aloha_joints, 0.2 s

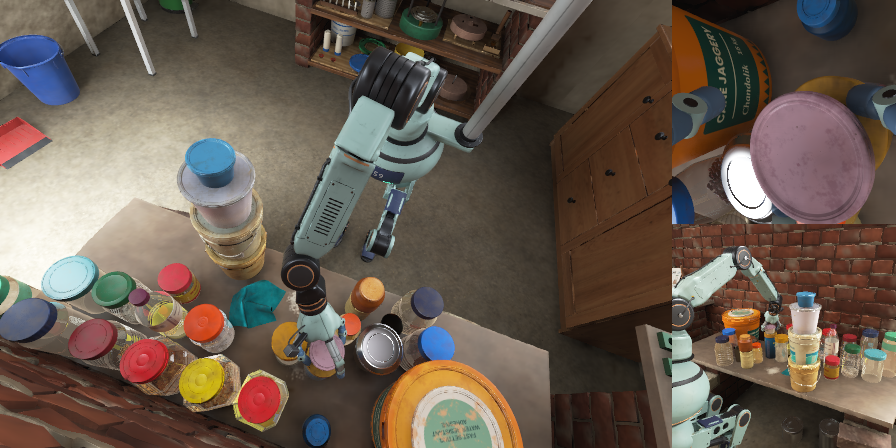R joints 7 42 85 68 37 67, 651 57 230, 39 50 -77, -49 -60 -63, 85, tips 0 -49 147, 44 25 147, -44 25 147. Torso joints 65. Base. Camera 765 11 977, -51 -8 -86, -37 92 13
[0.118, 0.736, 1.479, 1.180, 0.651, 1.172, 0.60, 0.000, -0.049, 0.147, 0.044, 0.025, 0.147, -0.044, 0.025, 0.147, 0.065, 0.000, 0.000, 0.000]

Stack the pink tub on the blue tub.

[0.117, 0.738, 1.478, 1.182, 0.649, 1.171, 0.49, 0.000, -0.048, 0.147, 0.034, 0.019, 0.147, -0.034, 0.019, 0.147, 0.065, 0.000, 0.000, 0.000]
